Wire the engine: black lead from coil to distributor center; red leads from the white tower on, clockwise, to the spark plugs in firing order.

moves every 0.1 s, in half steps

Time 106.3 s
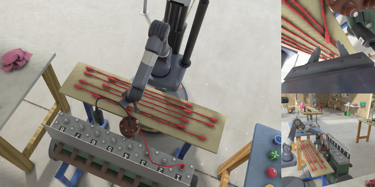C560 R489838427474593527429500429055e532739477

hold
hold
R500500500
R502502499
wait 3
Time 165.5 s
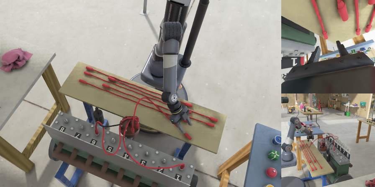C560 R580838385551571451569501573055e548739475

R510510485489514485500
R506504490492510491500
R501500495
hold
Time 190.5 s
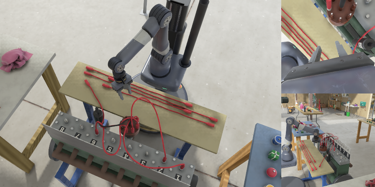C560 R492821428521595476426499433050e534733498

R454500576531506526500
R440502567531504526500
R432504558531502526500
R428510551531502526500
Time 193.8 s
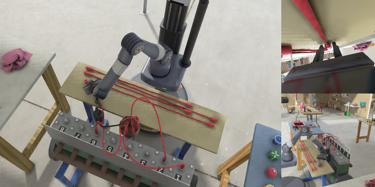C560 R428852468454561564419500442030e500756469

hold
hold
R500498500
hold
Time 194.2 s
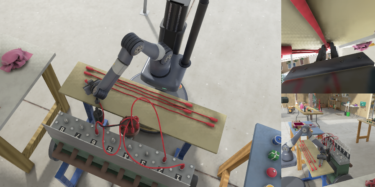C560 R428853468454561564419500442017e500756469

hold
R501492502
R501476502
R511454496496502498500
R530434487490508494500
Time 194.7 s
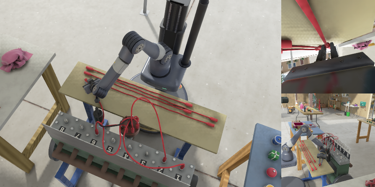C560 R429847468455562564418500442017e502754471

R549424481486514492500
R565420476481520488500
R575426470479522487500
R584432465476524486500
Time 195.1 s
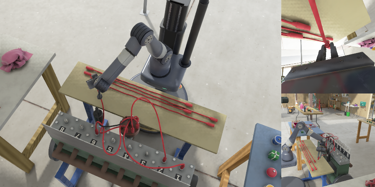C560 R440833464466572561413500451017e513745478

R590448464474524487500
R595466461472524488500
R599486459472526488500
R604502456471526489500
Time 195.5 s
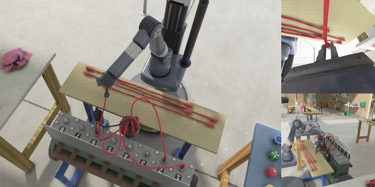C560 R462823454484586548405500469017e523739484

R596512454469522490500
R577510450467516491500
R554504445465508492500
R531498438461504493500
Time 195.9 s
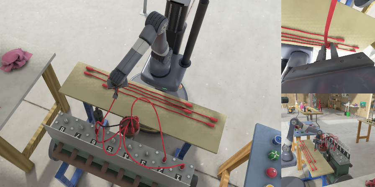C560 R479825443494596527402500480017e530736488

R513494435461502493500
R506494434461500493500
R505496432461500493500
R503498433461500493500
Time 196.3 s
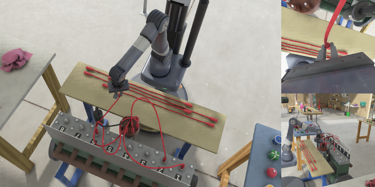C560 R481824429500600499402500481017e531735490

R501498430461500493500
R499498427464500493500
R497498423462500494500
R496498421461500493500
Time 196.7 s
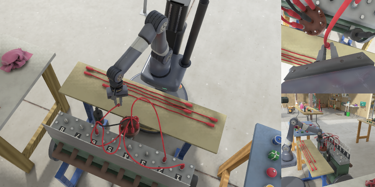C560 R481824413505596472402500481017e529736489

R493498416463500492500
R491498408464500493500
R490500404467500496500
R489502398472498496500
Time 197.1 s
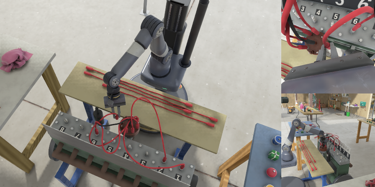C560 R480824396510586450402500481017e523739482

R486504400479496496500
R483508408485496497500
R485508426489498497500
R489508449492498498500
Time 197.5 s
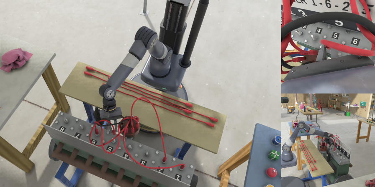C560 R477825373514578439402500478017e516747470

R492504475
hold
hold
hold
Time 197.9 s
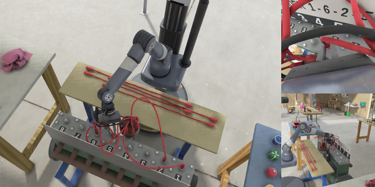C560 R476826369514576437402500478017e514749468

R500498500
R500502500
R500508500
R498514501497500499500
R498520501
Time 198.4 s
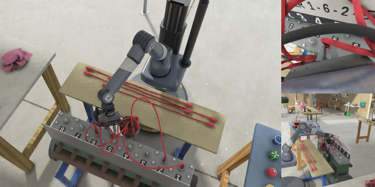C560 R475828369514576436403500478017e514749468

R499522503500500500500
R501522502
R501522502
R501526502
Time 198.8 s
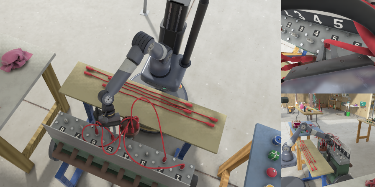C560 R475831369514575436402500478017e513750467

R501536502
R501532502
R501536502
hold
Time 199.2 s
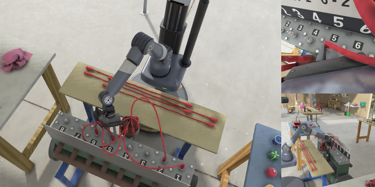C560 R475834369514574435402499478017e512751466

R501522502
R500510500
R500502500
R500498500
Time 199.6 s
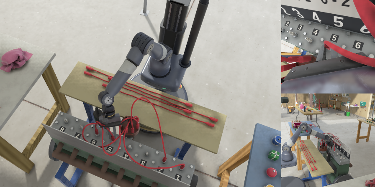C560 R475834369515575436403500478017e512751466

R501496502
hold
hold
hold
R501498502500500500510
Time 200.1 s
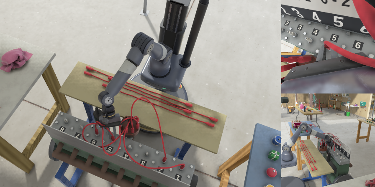C560 R475834369514576436402500478018e513751466

hold
R499500503
hold
R499498503
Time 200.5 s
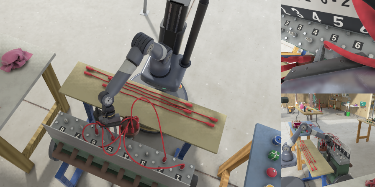C560 R475834369514576436403500478027e512751466

R499488510
R498476520
R503464537503500501500
R510456552505502501500
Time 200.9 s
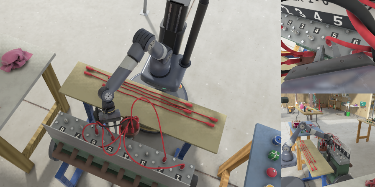C560 R476829375514577437402500478027e514748470

R520460574513504502500
R528472595520504502500
R522486605525502504500
R513494610529502506500
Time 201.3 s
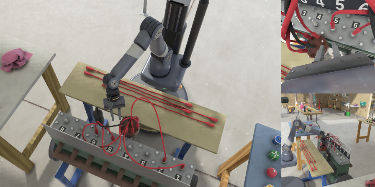C560 R480824395510585449402500481027e523740482

R508500602535502508500
R509502594537500508500
R505504596538496506500
R503504600536492507529
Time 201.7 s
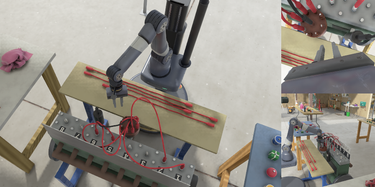C560 R481824413506595470402500480027e529736490

R498506592533486509500
R492510581533480509500
R487512565530476508500
R486512555530476508500
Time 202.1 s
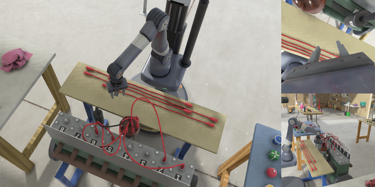C560 R480826431502600493406500467056e531735492

R483514547529476511500
R480514542528474512500
R480514537526474513500
R482514536525474515500
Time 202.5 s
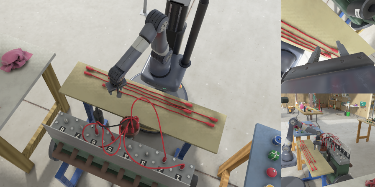C560 R476829440493599513413500450056e530736490

R481514534523474516500
R480514533522474517500
R480514533522474517500
R481514532522476517500
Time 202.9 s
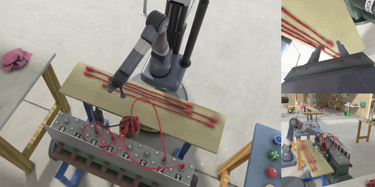C560 R471833448474592528426500432056e530736489

R481514532520476518500
R480514533519474521500
R479512531518474522500
R480512530516474523500
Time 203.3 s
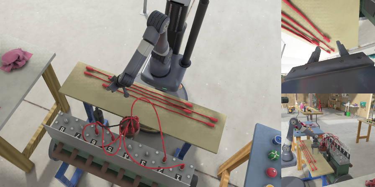C560 R466836455454582534440500420056e531736489

R480512530516474523500
R480512530514474524500
R482512529513476522500
R483512526511478519500
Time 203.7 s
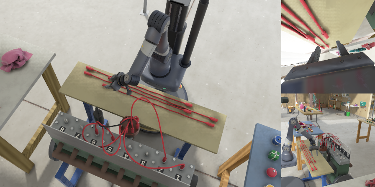C560 R462839461435569532456500410056e532735489

R488508519506484515500
R493504511503490510500
hold
hold
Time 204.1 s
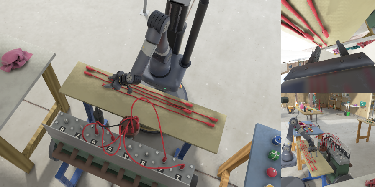C560 R461840463429564529463500407056e532735489

hold
R496510505500500500474
R492522507
R491536505
R491546505500502500500
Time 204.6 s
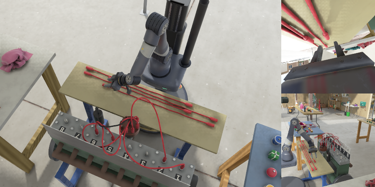C560 R459844464429564529463500407036e529737485

R495542503
R498532501
R500522500
R501514502
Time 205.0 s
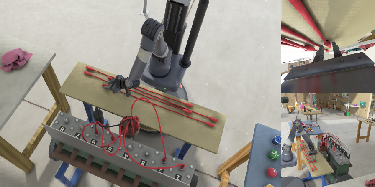C560 R459851464429564529462500408030e524740479

R499506503
hold
R500500500
R500500500500500500471
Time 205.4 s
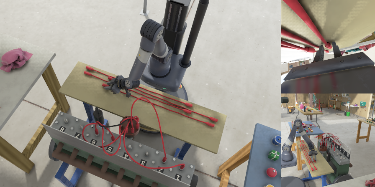C560 R459853464429564529462500408030e523740479

hold
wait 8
R500500500
hold
hold
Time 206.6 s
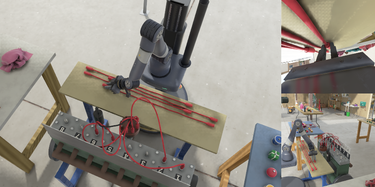C560 R459853464429564529462500408016e523741478

R500484500
R499468498
R491452489496508493500
R483446480494516485500
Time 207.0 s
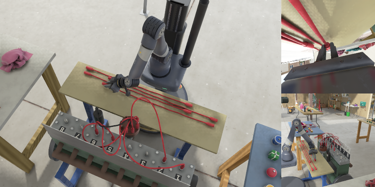C560 R458847463431566530460500409016e526738483

R477450472490522478500
R473458469487526478500
R473466469484526477500
R474468471484526477500
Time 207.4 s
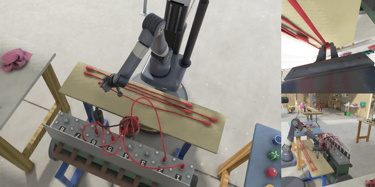C560 R453837456449579534444500417016e525738486

R478468474482526478500
R478468474481526479500
R478466474482526481500
R478468474480526482500
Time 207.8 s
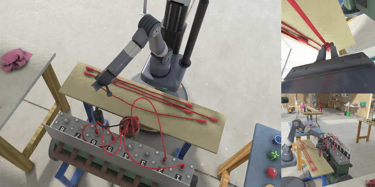C560 R448830450470590531429500430016e520740485

R477470472478526483500
R476472470478528483500
R474480467477528484500
R469486463475526485500
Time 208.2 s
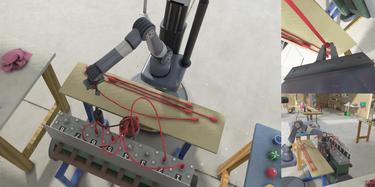C560 R443824443487597520416500446016e513743483

R464490458476526486500
R465492456476526486500
R465496456473526490500
R462496455472526491500
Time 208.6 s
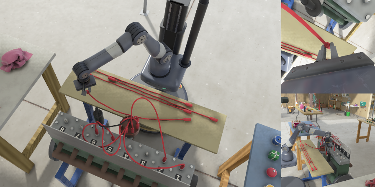C560 R435823434499600502407500463016e503749480

R463498452472526491500
R463500452473526493500
R462500450472528496500
R460498451472528496500
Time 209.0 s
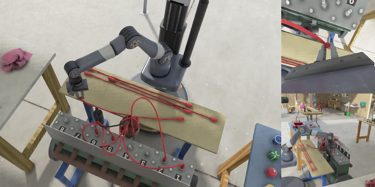C560 R426823423503598482402500482016e495755478

R460500451470526497500
R460500451471526498500
R461500453472526500500
R463502452470526501500
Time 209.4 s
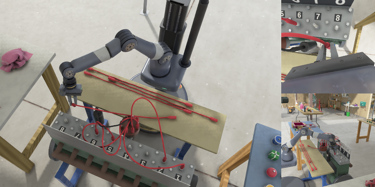C560 R417823412499592461400500502016e490759477

R463504452470526504500
R461506453473528504500
R465508456474526503500
R471510462475522505500
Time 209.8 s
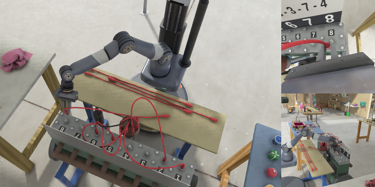C560 R409825402488582444402501521016e488762476

R479508475482516506500
R486506485490510503500
R496502493495504503500
hold
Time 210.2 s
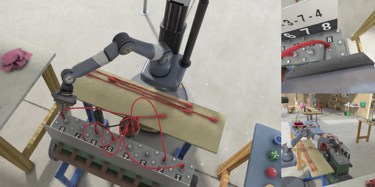C560 R406827397481576438404500529016e488763476

R501496502500500500500
R501498502
hold
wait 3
R503496501
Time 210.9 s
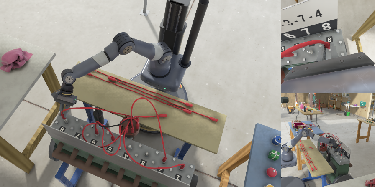C560 R406826397481576438404500529016e488763476

hold
hold
hold
R502506503
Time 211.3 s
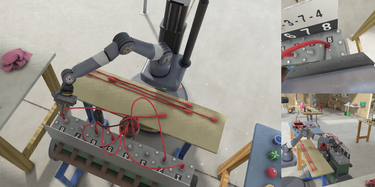C560 R406826397481576438404500529016e488763476

R504512502
R503518501
R503520501
R501522502
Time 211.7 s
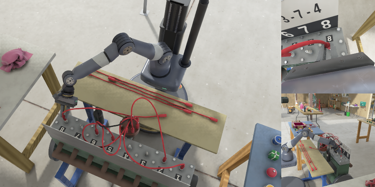C560 R406831397481576438404500529016e487763475

R501520502
R501520502
R501526502
R501530502
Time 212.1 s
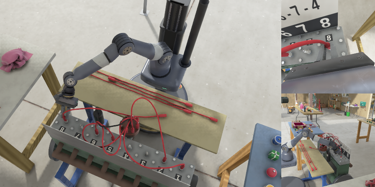C560 R406833398480575437404500530016e487764475

R501536502
R503534501
R503528501503500498500
R502516499
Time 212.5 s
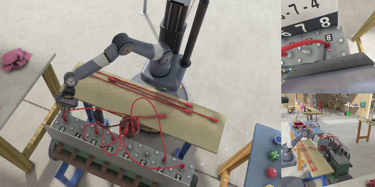C560 R406834398480575436404499530016e486764475

R502506499
R502500499
R500496500
hold
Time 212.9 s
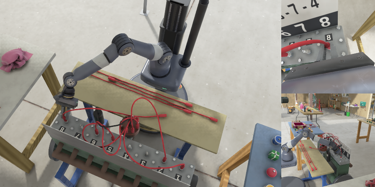C560 R406834398481576438404500530016e487764475

hold
R501498502
R501498502500500500511
hold
R503500501
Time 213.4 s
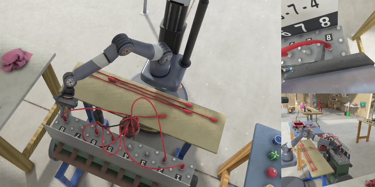C560 R406834398481576438404500529027e486764475

hold
R501496502
R503488510
R507476519
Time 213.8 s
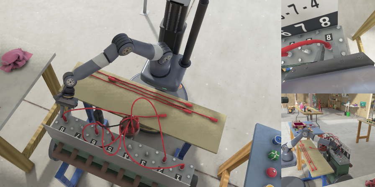C560 R406834398481576438404500529027e487764475

R515462530503496501500
R525456539508492498500
R529462534516484495500
R528474525525478495500
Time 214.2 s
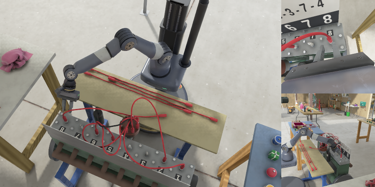C560 R411825405486580442403500523027e490758479

R527484523527474496500
R529490527527474496500
R533492536529474497500
R540494544529474497500
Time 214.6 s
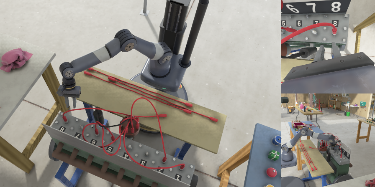C560 R417823411498591459400500504027e490759478

R542494548528474500500
R541498550527474503500
R541498550527474503500
R541498550527474503500
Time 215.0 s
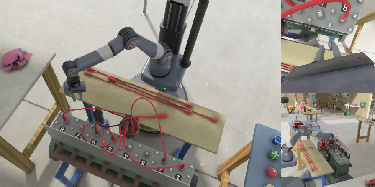C560 R425823422503597478401500485027e495755479

R542498552528474504500
R546498554527478507500
R562496559526492505500
R578494559525508506528
